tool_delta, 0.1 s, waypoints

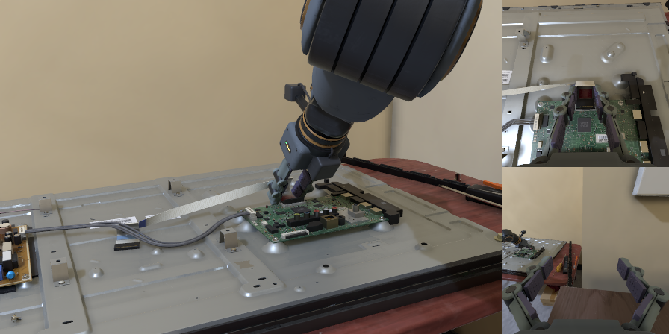R 760 -36 579, -53 12 84, 85 -1 53, 106. L 51 268 792, -26 76 60, 92 0 39, 29. Camera 325, -1 28 96, 100 2 0

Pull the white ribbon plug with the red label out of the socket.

R500500499 L510500491500498500471
